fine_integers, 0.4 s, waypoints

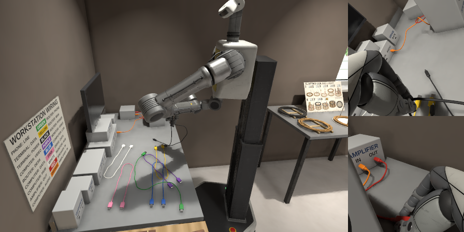R 551 -458 16, 49 41 -77, 64 -76 0, 2, tips 16 37 134, 17 60 135, 7 49 67, -11 46 60. L 369 11 188, 5 9 -100, -90 44 0, 0, tips 17 -43 135, 18 -56 136, 7 -49 68, -11 -47 60. Base. Camera 225 1138 776, 11 -90 -42, -99 -12 1
55122,-45831,1590,-25852,-9449,-9370,170,1623,3662,13448,1744,5974,13519,720,4931,6718,-1070,4633,5998,36887,1070,18827,-16205,25898,773,0,1726,-4328,13505,1808,-5559,13568,700,-4882,6767,-1066,-4685,6031,0,0,0

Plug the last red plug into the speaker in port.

55151,-45892,1555,-25844,-9437,-9376,0,1725,4866,13129,1932,4744,13130,716,4934,6709,-1067,4614,6020,38257,-4277,12931,-19569,24766,-93,85,1920,-6395,12711,2161,-3724,12811,704,-4802,6781,-1065,-4692,6033,-3,-1,4
